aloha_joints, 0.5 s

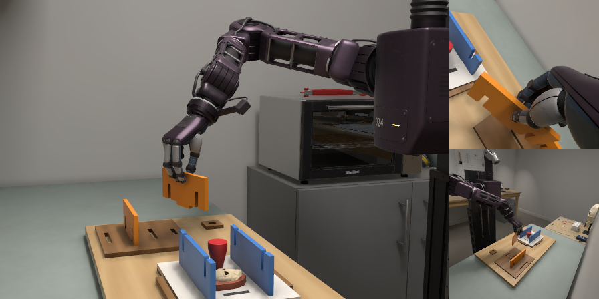R joints 111 42 -122 117 61 -43 62, 497 -79 164, 0 1 -100, 88 47 1, 4, tips 12 32 105, 20 49 105, 5 48 105, -8 35 50, -18 34 45. Torso joints 635. Base. Camera 637 905 356, -21 -97 -14, -98 22 0
[1.935, 0.740, -2.134, 2.045, 1.063, -0.751, 1.082, 0.05, 0.012, 0.032, 0.105, 0.020, 0.049, 0.105, 0.005, 0.048, 0.105, -0.008, 0.035, 0.050, -0.018, 0.034, 0.045, 0.635, 0.000, 0.000, 0.000]

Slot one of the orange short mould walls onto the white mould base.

[1.951, 0.564, -2.113, 1.948, 1.341, -0.565, 0.686, 0.00, 0.014, 0.041, 0.102, 0.019, 0.045, 0.104, 0.005, 0.044, 0.104, -0.008, 0.035, 0.049, -0.018, 0.034, 0.045, 0.634, 0.000, 0.000, 0.000]
